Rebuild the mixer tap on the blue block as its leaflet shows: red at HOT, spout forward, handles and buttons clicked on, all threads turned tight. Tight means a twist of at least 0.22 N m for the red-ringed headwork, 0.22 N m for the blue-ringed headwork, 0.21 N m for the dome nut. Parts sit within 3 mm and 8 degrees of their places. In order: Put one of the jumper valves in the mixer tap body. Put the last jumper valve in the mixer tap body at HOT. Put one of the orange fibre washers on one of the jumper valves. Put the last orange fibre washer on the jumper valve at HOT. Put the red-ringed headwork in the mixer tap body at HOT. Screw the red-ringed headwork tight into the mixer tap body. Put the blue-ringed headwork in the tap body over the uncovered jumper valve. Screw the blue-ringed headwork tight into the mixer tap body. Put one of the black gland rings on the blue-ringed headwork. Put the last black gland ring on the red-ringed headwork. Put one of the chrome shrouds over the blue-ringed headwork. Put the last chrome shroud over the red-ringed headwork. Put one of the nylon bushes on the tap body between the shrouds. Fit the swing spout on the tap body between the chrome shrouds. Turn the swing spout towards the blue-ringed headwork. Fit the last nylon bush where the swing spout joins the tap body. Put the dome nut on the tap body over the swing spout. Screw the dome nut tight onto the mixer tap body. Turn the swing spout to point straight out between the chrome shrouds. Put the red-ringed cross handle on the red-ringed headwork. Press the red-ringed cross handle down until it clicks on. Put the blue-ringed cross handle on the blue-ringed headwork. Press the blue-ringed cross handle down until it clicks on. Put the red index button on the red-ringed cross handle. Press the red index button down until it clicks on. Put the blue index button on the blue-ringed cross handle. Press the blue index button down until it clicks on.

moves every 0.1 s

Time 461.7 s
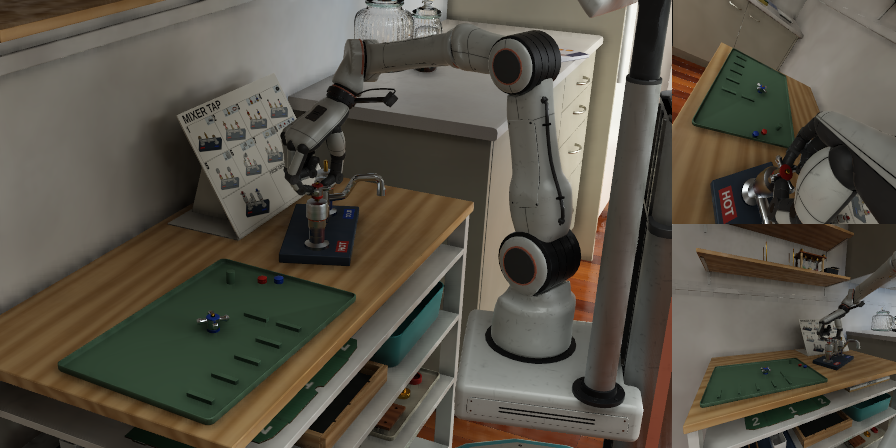C523 R489678703500600500421500439008t524544654i525586656m509561602r486557590l470556581e582596654

R500496500m500500495r500500496l501501496
Rm500500496r500500496
R501497499m500500496r499501496l500501497
Ri500497498m500501497
hold
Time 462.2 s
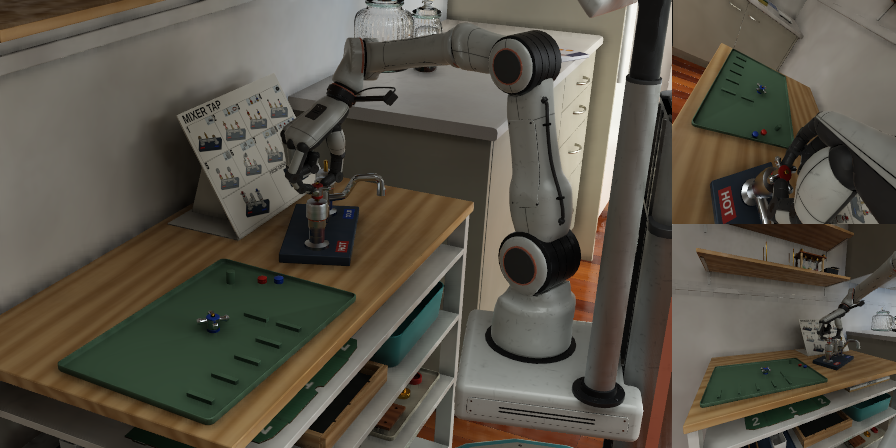C523 R489677703500600500421500439008t525544655i525585657m509562595r486558585l469557577e582596654

Rt500503499i500498499r500501499l500500499
Rt500501500i500499500m500499501r500501500l501500500
Rt500499500i500501500r500500501l500500501
Rt500499500i500501500
R500498500t500498500i500502500
R501491500t500497500i500503500l501500500
R500483498t500494500i500507500m500500502r500500501l501499501
R496476491500499500500t500493499i499509499m500500505r500500503l501498503
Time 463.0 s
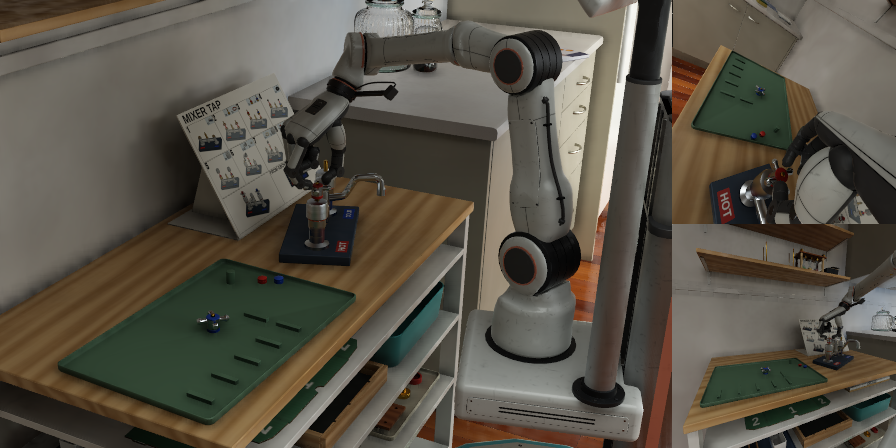C523 R489673703500600500421500439014t524540655i525590657m509561597r486558586l469557578e583595654

R490474481500497500500t500496499m500501507r500498504l501498504
R483483468500495500500m500501506r500498504l501499504
R478494460500494500500r500500503
R476501456500494500500t500501500m500500502r500500503l500500502
R476504456500494500500r500501502l500500502
